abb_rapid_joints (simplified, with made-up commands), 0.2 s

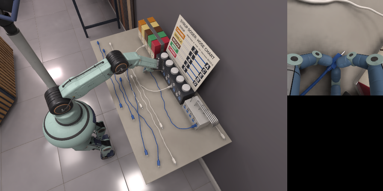R joints -7 66 61 -130 -59 121, 623 246 9, -5 65 -75, 83 45 33, 12, tips 0 -14 132, 10 6 129, -14 10 132. Torso joints 318. Base. Camera 246 -564 1086, 20 45 -87, 91 -40 -1
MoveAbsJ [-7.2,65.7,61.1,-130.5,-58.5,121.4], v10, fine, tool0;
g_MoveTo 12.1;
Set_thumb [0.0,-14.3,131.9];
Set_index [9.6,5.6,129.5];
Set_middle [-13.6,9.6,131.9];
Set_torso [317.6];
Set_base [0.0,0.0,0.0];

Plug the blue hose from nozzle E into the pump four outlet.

MoveAbsJ [-7.1,64.3,62.2,-130.4,-58.7,121.4], v60, fine, tool0;
g_MoveTo 0.0;
Set_thumb [0.0,-11.4,130.7];
Set_index [10.1,5.7,128.8];
Set_middle [-9.5,4.7,129.2];
Set_base [0.2,0.0,0.0];
